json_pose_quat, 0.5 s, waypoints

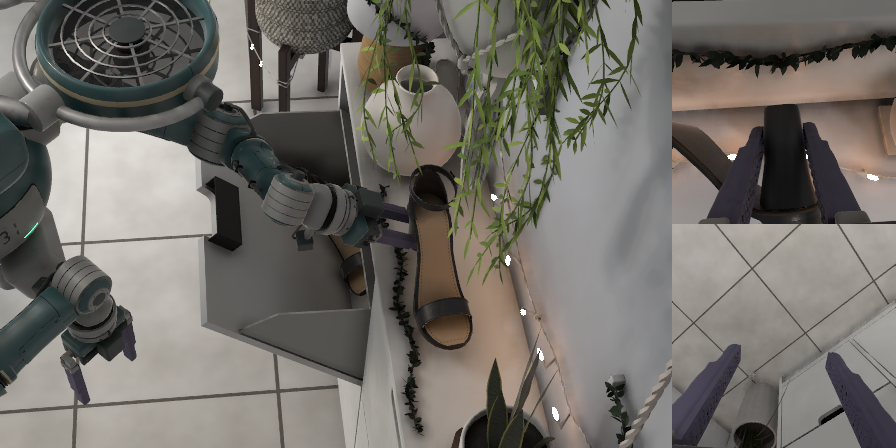R 292 -9 845, 0 0 -100, 0 100 0, 80. L 529 407 967, 54 66 -52, -78 63 0, 35. Camera 973 -413 2197, -35 49 -80, 78 63 4
{"right": {"position": [0.292, -0.009, 0.845], "rotation": [0.000, 0.001, -1.000, 0.000], "gripper": 0.080}, "left": {"position": [0.529, 0.407, 0.967], "rotation": [0.444, -0.374, 0.787, 0.211], "gripper": 0.035}}

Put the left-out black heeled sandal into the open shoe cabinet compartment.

{"right": {"position": [0.292, -0.009, 0.844], "rotation": [0.000, 0.002, -1.000, 0.000]}, "left": {"position": [0.453, 0.358, 0.967], "rotation": [0.420, -0.374, 0.803, 0.197], "gripper": 0.025}}
